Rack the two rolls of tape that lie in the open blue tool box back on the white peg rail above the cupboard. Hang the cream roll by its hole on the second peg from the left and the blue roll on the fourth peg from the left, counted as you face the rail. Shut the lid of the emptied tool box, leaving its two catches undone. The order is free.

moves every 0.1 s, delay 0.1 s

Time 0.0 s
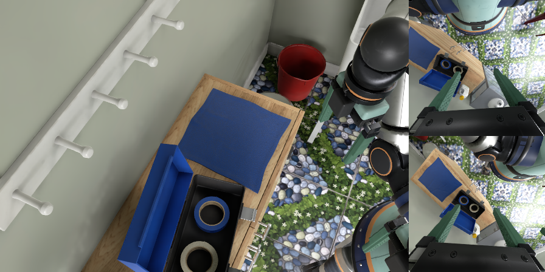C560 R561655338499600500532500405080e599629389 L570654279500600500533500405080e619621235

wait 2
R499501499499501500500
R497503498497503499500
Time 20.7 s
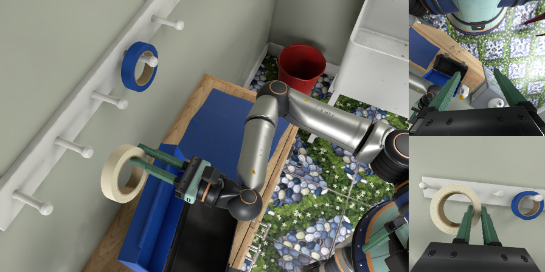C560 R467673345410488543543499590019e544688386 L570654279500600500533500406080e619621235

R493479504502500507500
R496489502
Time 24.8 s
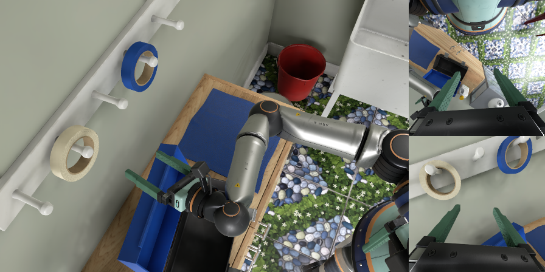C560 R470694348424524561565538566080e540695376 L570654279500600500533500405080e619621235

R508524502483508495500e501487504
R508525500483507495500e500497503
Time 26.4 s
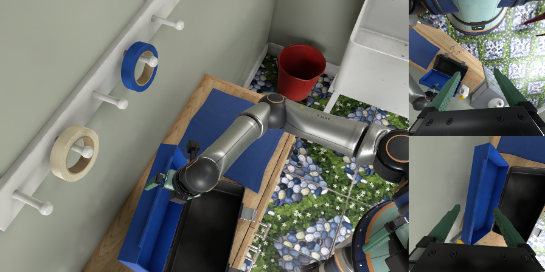C560 R476735347461591518589542481080e545702386 L570654279500600500533500406080e619621235

R493506501492503499500
R497503500
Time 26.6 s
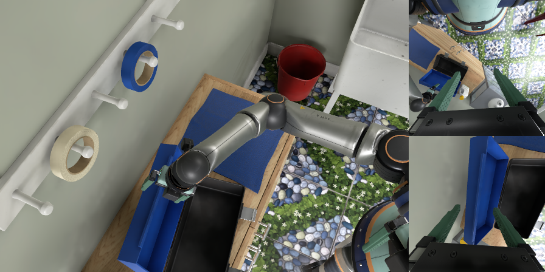C560 R474736347463592513589539476080e546702386 L570654279500600500533500406080e619621235

R499501500499500500500
R500500500
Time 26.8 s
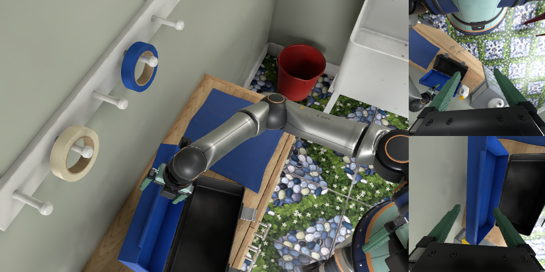C560 R474737347464593510589538474080e546702386 L570654279500600500533500406080e619621235

hold
R499502500
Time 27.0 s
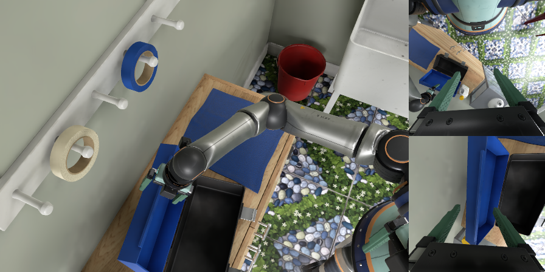C560 R474737347464593510589538474080e546702386 L570654279500600500533500406080e619621235

R495511502
R490522503
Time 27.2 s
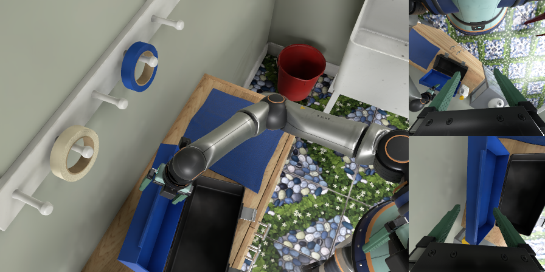C560 R473738348464593510589538474080e546703386 L570654279500600500533500406080e619621235

R486532504
R485536504500499500500
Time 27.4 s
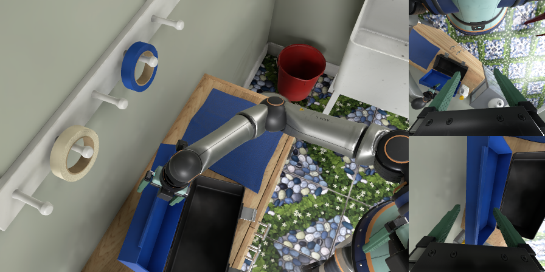C560 R471744348464593510589537474080e546704386 L570654279500600500533500406080e619621235

R492530502
R500520500
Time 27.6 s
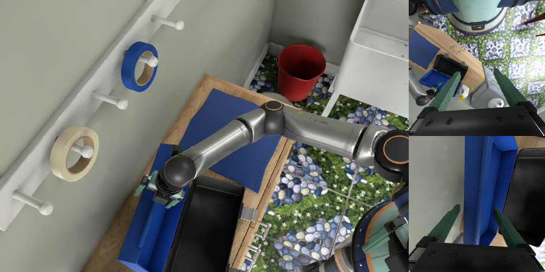C560 R468752349464593510589537475080e546707385 L570654279500600500533500406080e619621235

R512506496
R522494494
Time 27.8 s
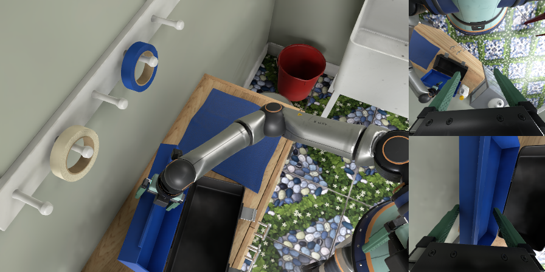C560 R468755349464593510589538475080e546709385 L570654279500600500533500406080e619621235

R531489492e508494515
R535490490
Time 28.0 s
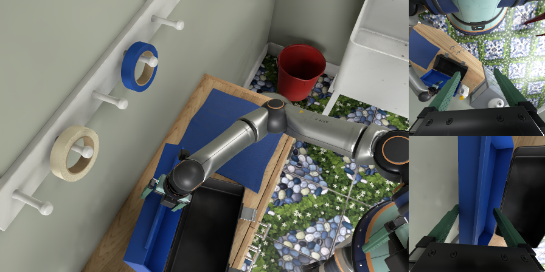C560 R473752348463592510589539475080e548708387 L570654279500600500533500406080e619621235

R538492489
R539493489
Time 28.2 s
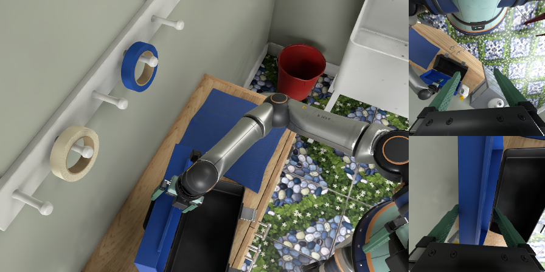C560 R481750345463592510589539475080e550707390 L570654279500600500533500406080e619621235

R537495490500500499500
R533498491501500501500
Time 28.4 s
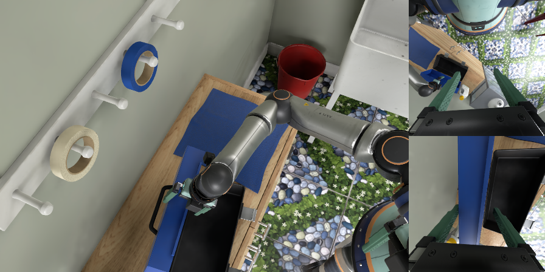C560 R490748343463592510589538475080e551707393 L570654279500600500533500406080e619621235

R524502494502500506500
R518507496503500510500
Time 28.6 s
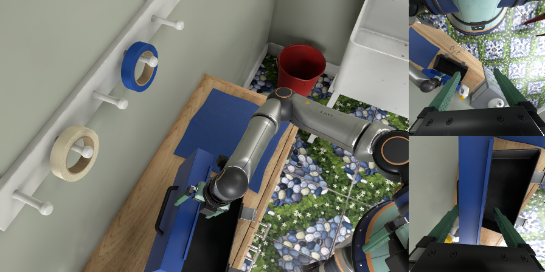C560 R496748341460591511588541476080e553707395 L570654279500600500533500406080e619621235

R521512495503500512500
R526517493504500513500
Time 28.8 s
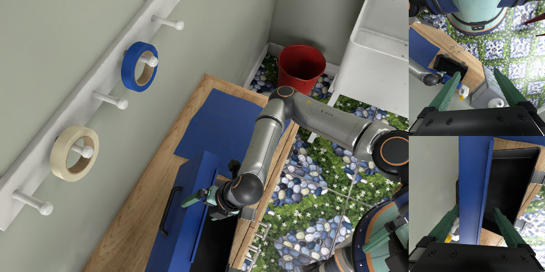C560 R500750340453587514584549477080e555707397 L570654279500600500533500406080e619621235

R527520492504501514500
R525522492504500514500
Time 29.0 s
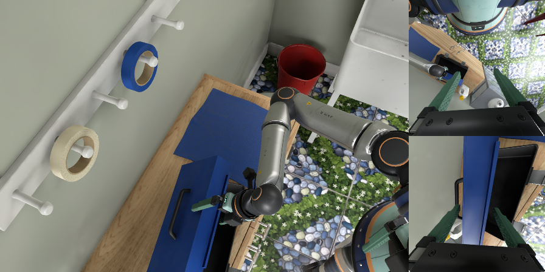C560 R506754339443581516578559478080e557710398 L570654279500600500533500406080e619621235

R522525493504500514500
R519525495504500513500
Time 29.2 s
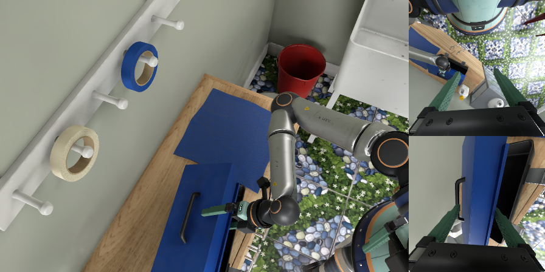C560 R511759337435574518571567480080e558714397 L570654279500600500533500406080e619621235

R514520496503500511500
R509513497502500508500
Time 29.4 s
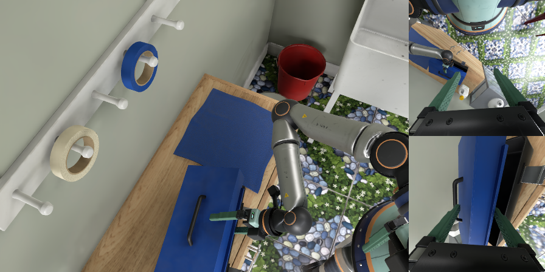C560 R515765336428567520564575482080e559719395 L570654279500600500533500406080e619621235

R504507498501500504500
hold
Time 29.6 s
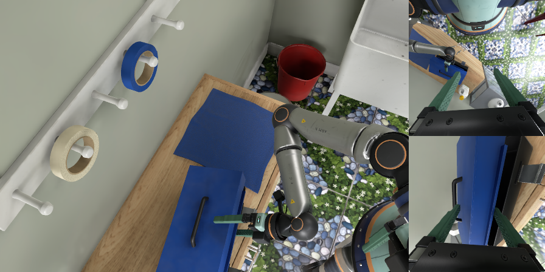C560 R517767335425563521560578483080e559723393 L570654279500600500533500406080e619621235

hold
R503505499500500503500
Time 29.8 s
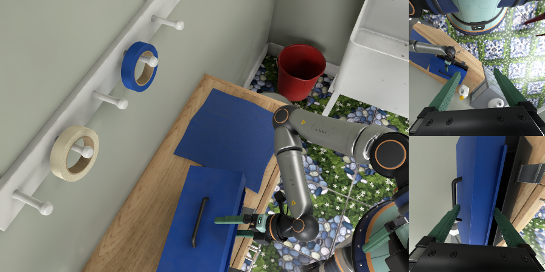C560 R517767335425562521560578483080e560723393 L570654279500600500533500406080e619621235

R507510498501499506500
R507513498502499506500
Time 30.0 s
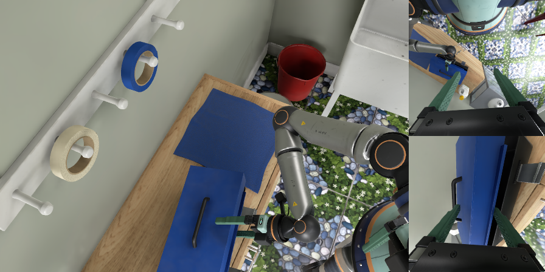C560 R518769335423560521558580484080e560724393 L570654279500600500533500406080e619621235

R505512499502500505500
R503510499501500505500
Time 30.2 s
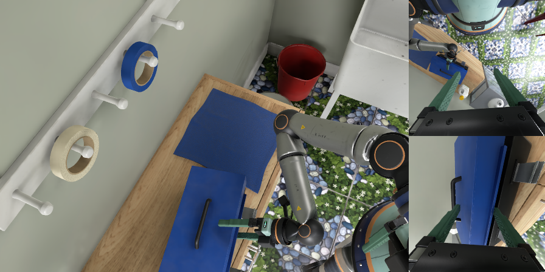C560 R519772335420556522554583485080e561727392 L570654279500600500533500406080e619621235

R502508499501500504500
R501505500
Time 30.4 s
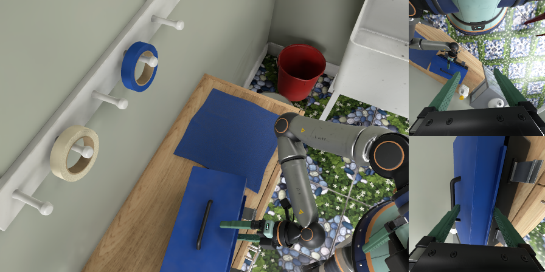C560 R520774334418553522551585486080e561729391 L570654279500600500533500406080e619621235

R501503500500500501500
R500503500501500501500e498500498
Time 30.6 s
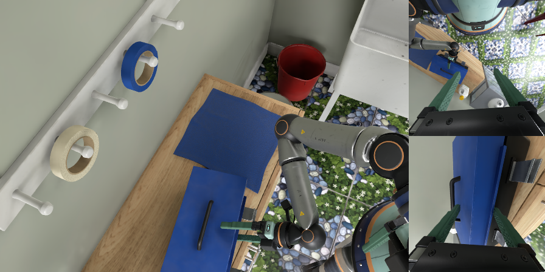C560 R520775334417552522550586486080e562730390 L570654279500600500533500406080e619621235

R500503500501500501500e498500497
R500502500
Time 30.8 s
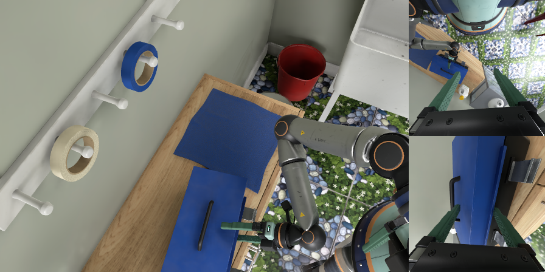C560 R520776334417551523549586487080e562730390 L570654279500600500533500406080e619621235

R500502500500500501500
R500502500
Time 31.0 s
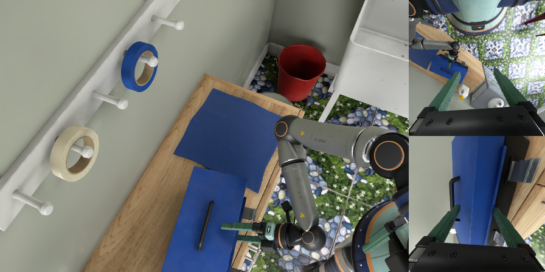C560 R521776334417551523549586487080e562730389 L570654279500600500533500406080e619621235

R500502500
R500503500
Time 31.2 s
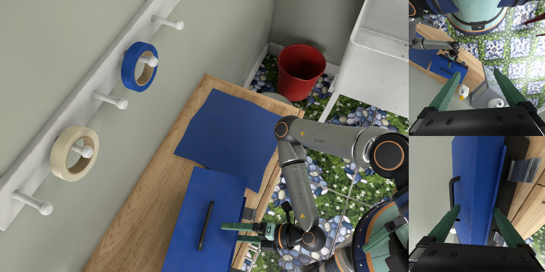C560 R520776334416550523548587487080e562730389 L570654279500600500533500406080e619621235

R501503500
R501502500
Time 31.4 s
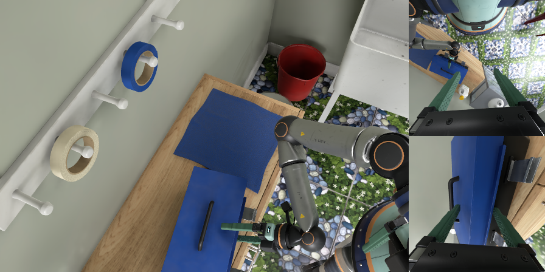C560 R520777334416550523548587487080e562730389 L570654279500600500533500406080e619621235

hold
hold
R507498498500500499500
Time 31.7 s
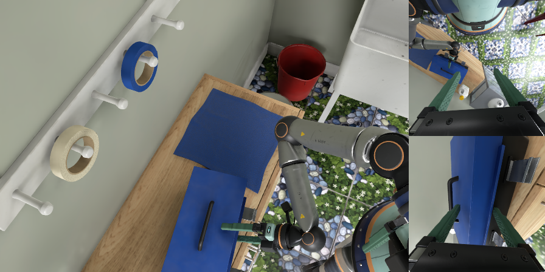C560 R521777334416550523548587487080e562731389 L570654279500600500533500406080e619621235

R513493497499500497500
R511480498498501492500
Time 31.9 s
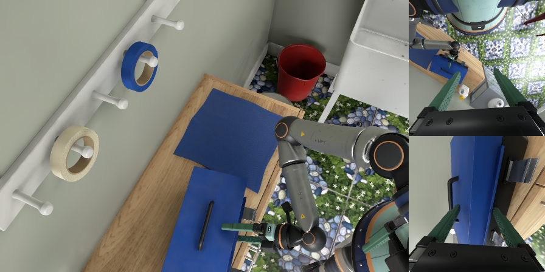C560 R522777334417550523549586487080e562731389 L570654279500600500533500406080e619621235

R505467499497501488500
R502461499496500485500
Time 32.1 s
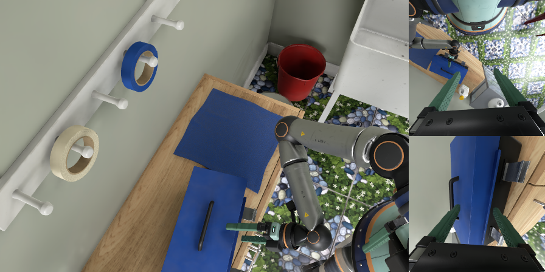C560 R524773333420555522553583485080e561730390 L570654279500600500533500406080e619621235

R502461500496499485500
R502467500497499488500e490480504
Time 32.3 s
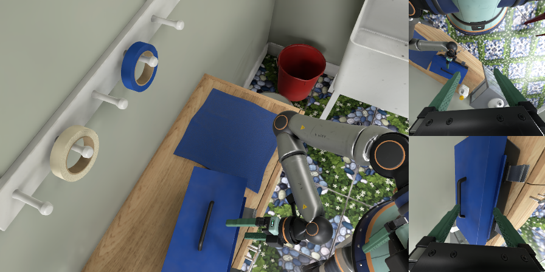C560 R525765333426565520562576483080e560725391 L570654279500600500533500406080e619621235

R502478500498500492500e492486500
R501489499
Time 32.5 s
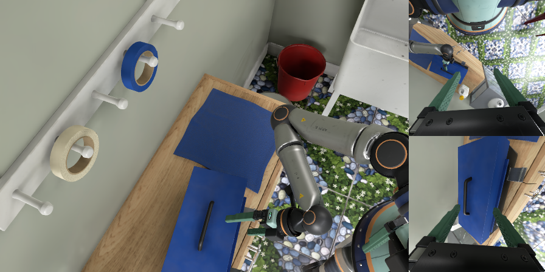C560 R525757333433572518569569481080e557721393 L570654279500600500533500406080e619621235

hold
hold
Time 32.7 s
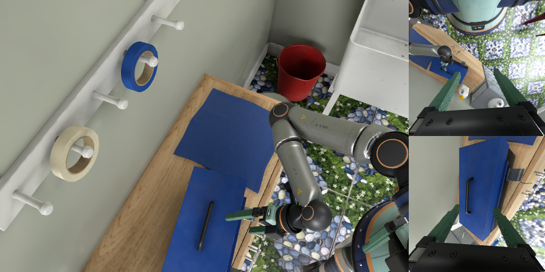C560 R526754333435574517572567481080e556719393 L570654279500600500533500405080e619621235

hold
hold
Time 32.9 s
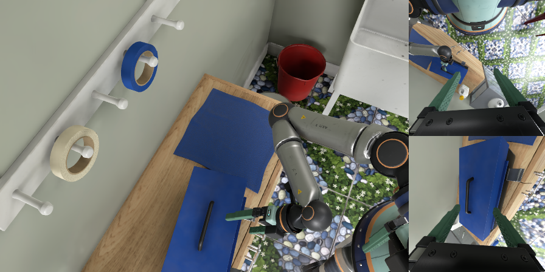C560 R526754333435574517572567481080e556719392 L570654279500600500533500405080e619621235

hold
hold
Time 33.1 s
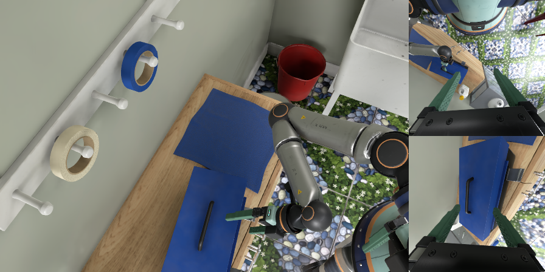C560 R526754333435574518572567481080e556719392 L570654279500600500533500406080e619621235

hold
hold
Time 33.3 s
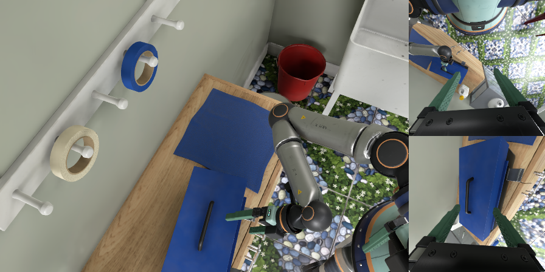C560 R526754333435574518572567481080e556719392 L570654279500600500533500406080e619621235

hold
hold
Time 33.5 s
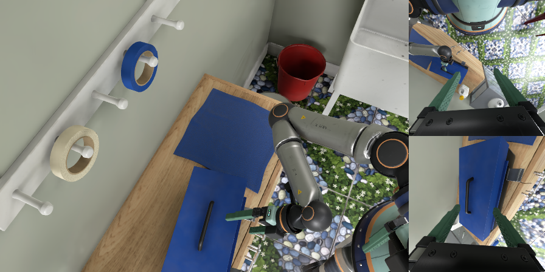C560 R526754333435574518572567481080e556719392 L570654279500600500533500406080e619621235

done
